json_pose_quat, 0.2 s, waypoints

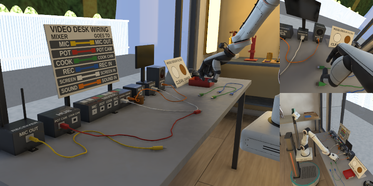R 554 -267 87, 12 22 -97, 94 -34 4, 13, tips 25 42 155, 24 92 157, 9 62 105, -14 57 94, -31 55 84. Base. Camera -90 999 372, 65 -72 -25, -74 -67 0
{"arm": {"position": [0.554, -0.267, 0.087], "rotation": [0.054, -0.810, -0.573, -0.115], "gripper": 0.013, "thumb": [0.025, 0.042, 0.155], "index": [0.024, 0.092, 0.157], "middle": [0.009, 0.062, 0.105], "ring": [-0.014, 0.057, 0.094], "little": [-0.031, 0.055, 0.084]}, "base": [0.000, 0.000, 0.000]}

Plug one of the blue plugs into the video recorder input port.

{"arm": {"position": [0.553, -0.321, 0.086], "rotation": [0.064, -0.782, -0.610, -0.112], "thumb": [0.024, 0.042, 0.155], "middle": [0.008, 0.062, 0.105], "ring": [-0.014, 0.058, 0.093], "little": [-0.030, 0.056, 0.084]}}
